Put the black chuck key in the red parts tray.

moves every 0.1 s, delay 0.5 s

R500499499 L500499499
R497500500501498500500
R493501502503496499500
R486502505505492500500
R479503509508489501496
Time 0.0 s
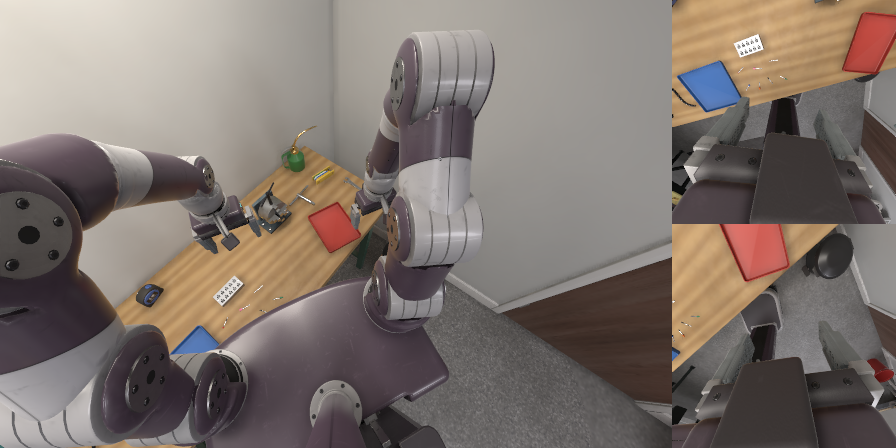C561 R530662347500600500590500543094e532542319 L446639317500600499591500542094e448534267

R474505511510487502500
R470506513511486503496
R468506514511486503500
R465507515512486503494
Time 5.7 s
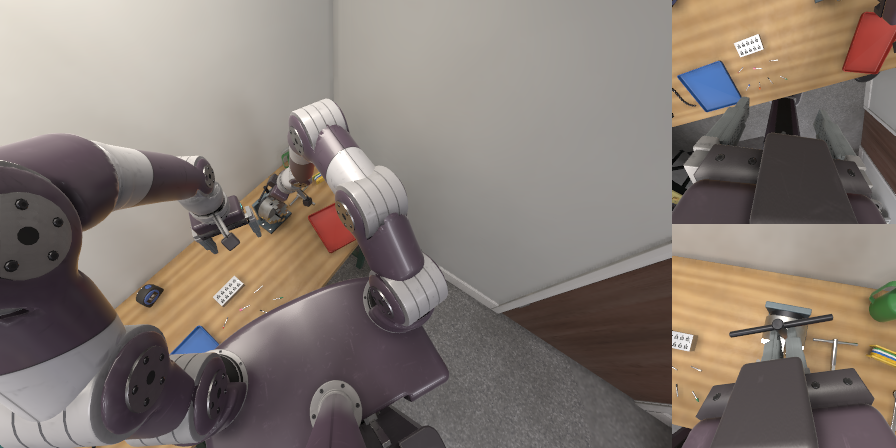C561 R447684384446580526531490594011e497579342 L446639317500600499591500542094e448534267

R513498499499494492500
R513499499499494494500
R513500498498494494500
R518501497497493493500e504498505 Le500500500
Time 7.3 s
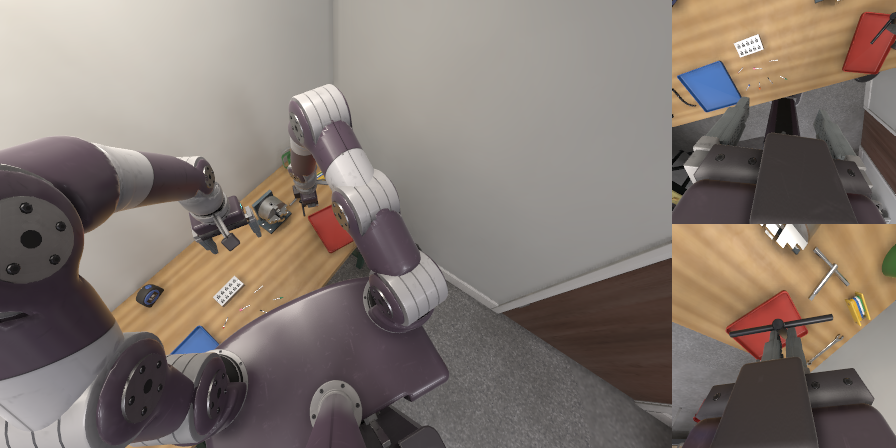C561 R484692380504598517477484596011e498573343 L446640317500600499591500542094e448534267

R514522497505493482500
R512524497505494483500
R510529497504495485500
R507529498504495488500
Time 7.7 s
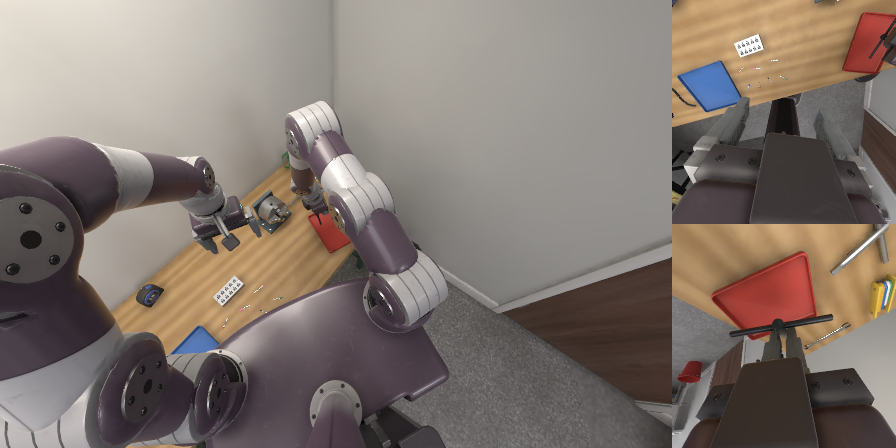C561 R496701378527594520462491592011e494582345 L446639317500600499591500542094e448534267

R504523499503496493500
R501515499502498496500
R500506500
hold
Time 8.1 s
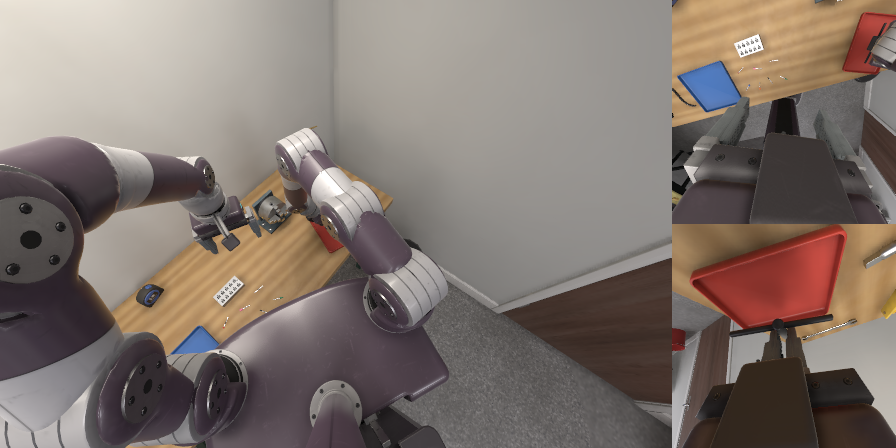C561 R502714377550582529452499588011e486602344 L446639317500600499591500542094e449534267

hold
R500499499
R500502499
R502507500500499500500
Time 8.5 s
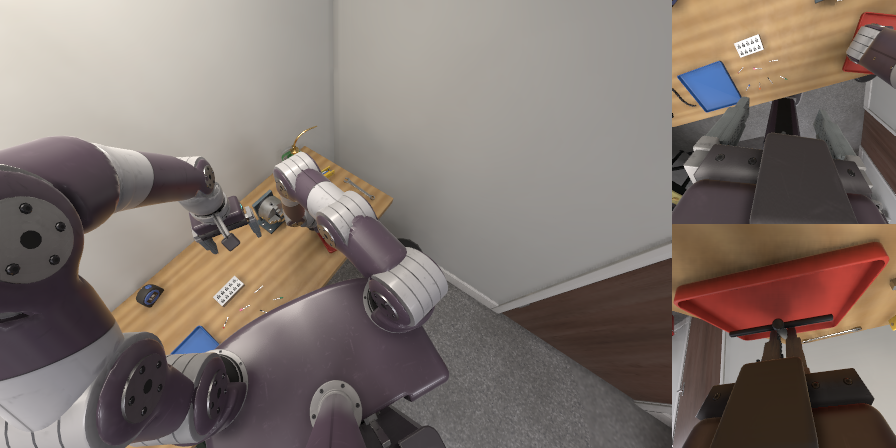C561 R503721377556577532449501586011e484611343 L446640317500600499591500542094e449534267

R503510501
R502511500
R501509499
R501506499
R500503499
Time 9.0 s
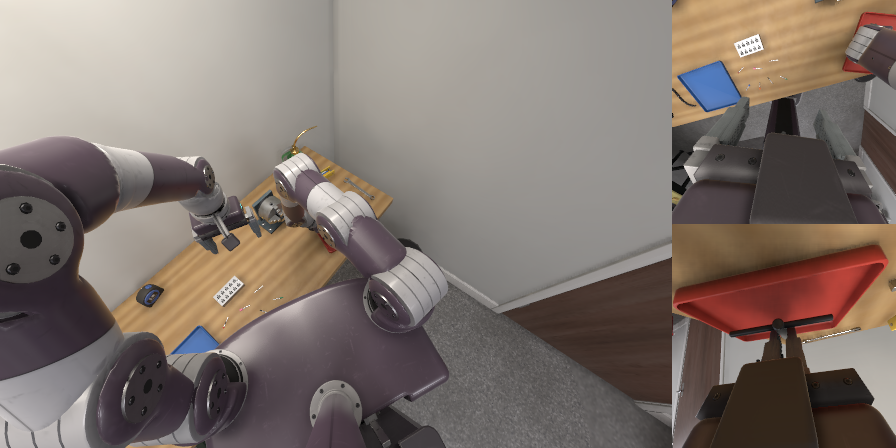C561 R503721377555577533449500586011e484612343 L446640317500600499591500542094e449534267

R500501499
hold
hold
R500499499500500500514
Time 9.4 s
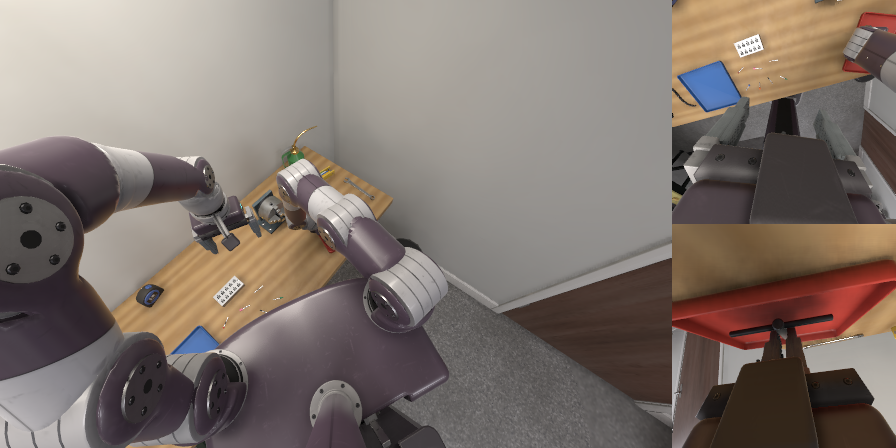C561 R504726378555576533449500586011e485617343 L446640317500600499591500542094e449534267

hold
hold
hold
R501498499
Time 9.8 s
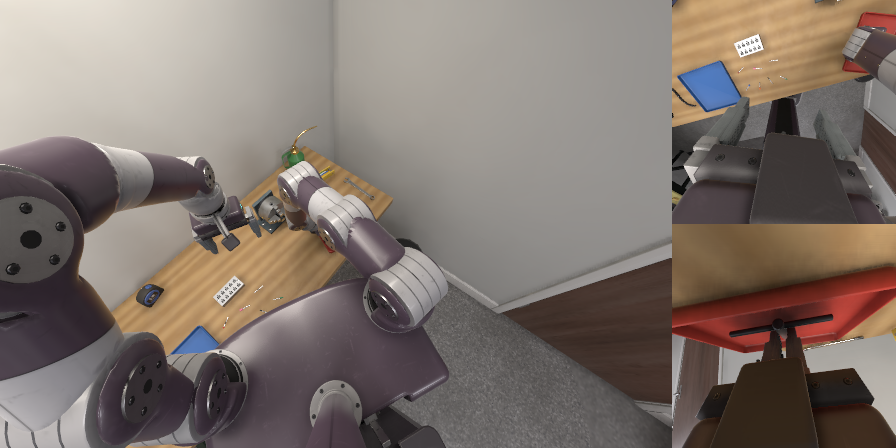C561 R504727378555577533448500586011e485618343 L446640317500600499591500542094e449534267

R499491498
R496481497500500501522
R493468495
R490458493500500500532
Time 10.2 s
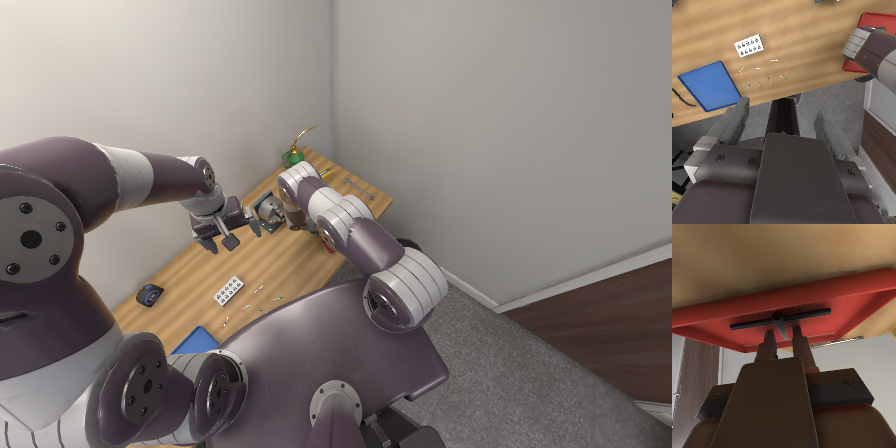C561 R504727378555577533448500586025e485618343 L446640317500600499591500542094e449534267

R489454493
R490455493500500499503
R492464494
R495475496
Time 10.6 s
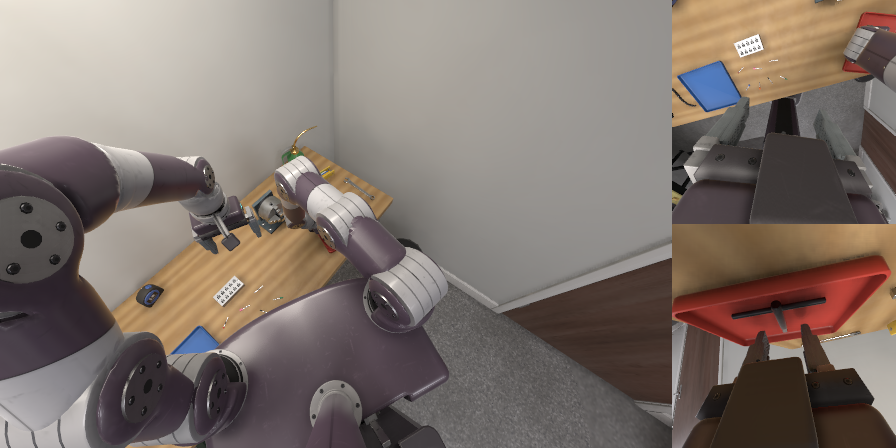C561 R502722377554577533448500586047e484614342 L446640317500600499591500542094e449534267

R498486498
hold
hold
hold
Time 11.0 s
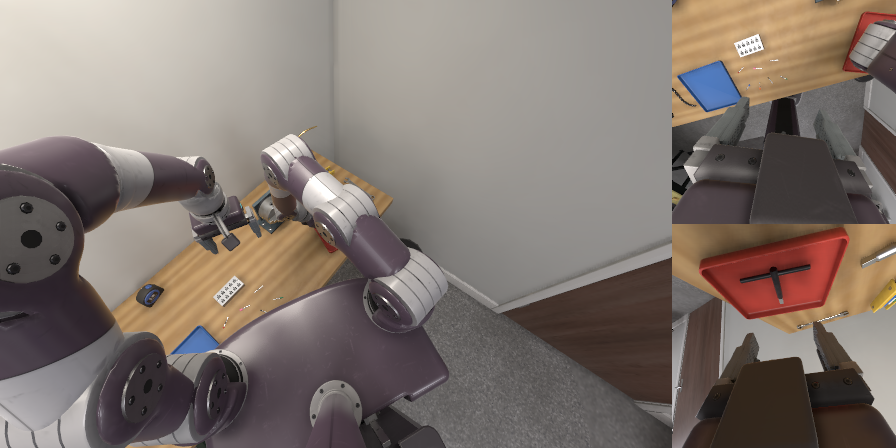C561 R498703375554577534448499585080e482596339 L446640317500600499591500542094e449534267

hold
hold
hold
hold
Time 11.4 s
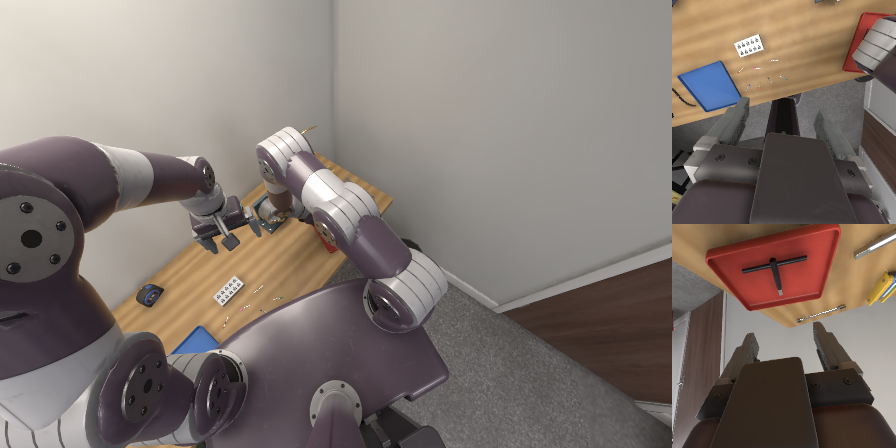C561 R497698374555577533448500585080e481590337 L446640317500600499591500542094e449534267

hold
hold
hold
hold
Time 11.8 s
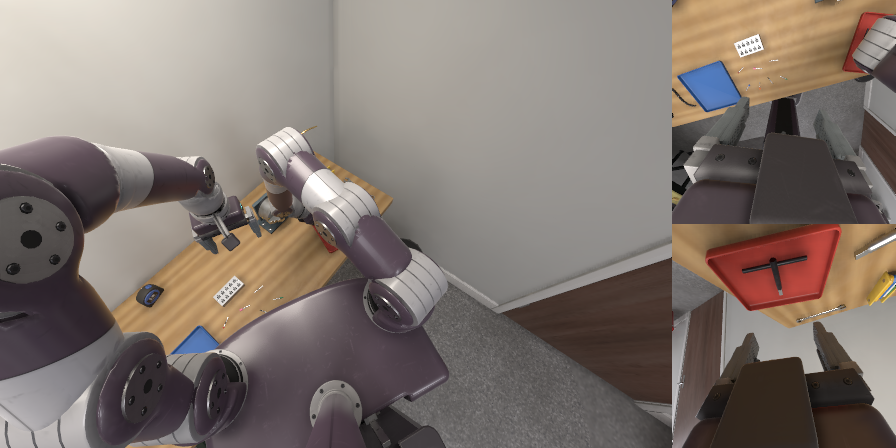C561 R497698374555577533448500585080e481590337 L446640317500600499591500542094e449534267

hold
hold
hold
hold
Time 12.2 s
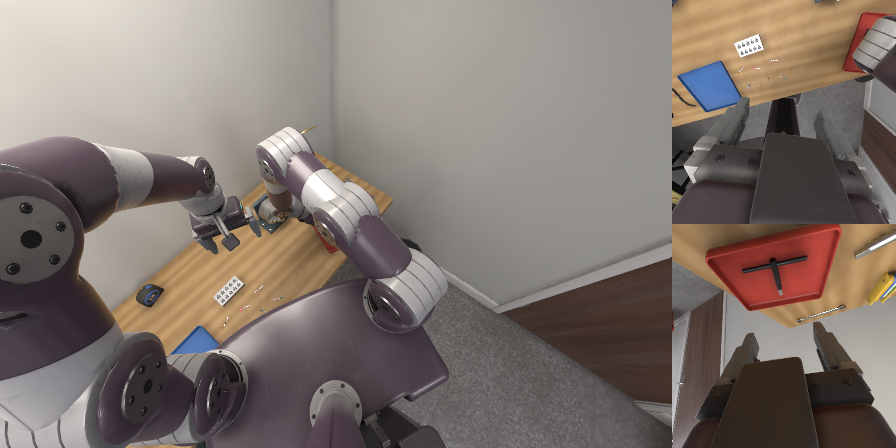C561 R497698374555577533448500585080e481590337 L446640317500600499591500542094e449534267

done
